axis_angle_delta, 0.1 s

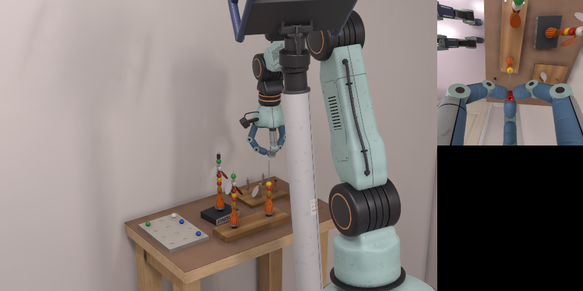R 415 -86 206, 0 0 -100, 90 -43 0, 9, tips 0 -13 132, 11 6 132, -11 6 132. Base. Camera -991 1041 937, 77 -53 -36, -57 -82 -2

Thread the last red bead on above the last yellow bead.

position: 0.0 0.0 -0.3; gripper: 0.0; thumb: 0.0 0.3 -0.2; index: -0.5 -0.2 -0.3; middle: 0.3 -0.2 -0.2
